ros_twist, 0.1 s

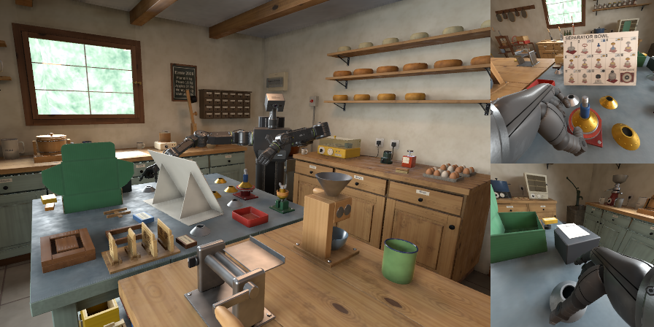R 551 -730 62, 58 -9 -81, -14 -99 0, 61, tips 12 -11 103, 13 89 104, 5 37 62, -9 33 56, -18 33 50. L 567 -105 176, -18 -56 -81, -95 31 -1, 25, tips 14 -13 91, 13 -65 92, 5 -37 62, -8 -34 56, -18 -33 50. Base. Camera 2095 -114 491, -98 -4 -20, -4 100 2

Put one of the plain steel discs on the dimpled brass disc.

right_twist: {linear: {x: 0.000, y: 0.000, z: 0.000}, angular: {x: 0.00, y: 0.00, z: 0.00}}
right_gripper: {position: 0.061}
right_thumb: {thumb_x: 0.000, thumb_y: 0.000, thumb_z: 0.000}
right_index: {index_x: 0.000, index_y: 0.000, index_z: 0.000}
right_middle: {middle_x: 0.000, middle_y: 0.000, middle_z: 0.000}
right_ring: {ring_x: 0.000, ring_y: 0.000, ring_z: 0.000}
right_little: {little_x: 0.000, little_y: 0.000, little_z: 0.000}
left_twist: {linear: {x: -0.107, y: 0.176, z: -0.055}, angular: {x: 0.00, y: 0.00, z: 0.00}}
left_gripper: {position: 0.025}
left_thumb: {thumb_x: 0.000, thumb_y: 0.000, thumb_z: 0.000}
left_index: {index_x: 0.000, index_y: 0.000, index_z: 0.000}
left_middle: {middle_x: 0.000, middle_y: 0.000, middle_z: 0.000}
left_ring: {ring_x: 0.000, ring_y: 0.000, ring_z: 0.000}
left_little: {little_x: 0.000, little_y: 0.000, little_z: 0.000}
cmd_vel: {linear: {x: 0.000, y: 0.000}, angular: {z: 0.00}}
